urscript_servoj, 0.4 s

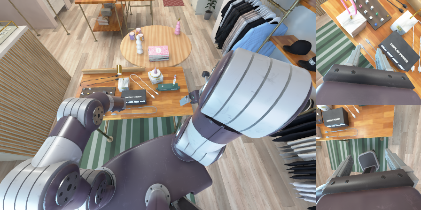R joints 57 -17 11 147 36 37 107, 236 -314 1153, 37 7 -93, -19 -97 -15, 94. L joints -28 7 77 65 97 -28 124, 495 75 980, 57 23 -79, 35 -94 -2, 45. Torso joints 803. Base. Camera 3 -28 1669, 47 -20 -86, -40 -92 0
servoj([0.9930, -0.3053, 0.1899, 2.5639, 0.6325, 0.6374, 1.8707]) # right
rq_move(0) # right
servoj([-0.4909, 0.1198, 1.3476, 1.1428, 1.6901, -0.4918, 2.1561]) # left
rq_move(132) # left
set_torso([0.803])
set_base([0.000, 0.000, 0.0000])

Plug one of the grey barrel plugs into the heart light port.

servoj([0.9927, -0.3044, 0.1900, 2.5632, 0.6321, 0.6376, 1.8710]) # right
servoj([-0.5361, 0.3673, 1.2794, 0.9571, 1.8359, -0.7129, 2.2998]) # left
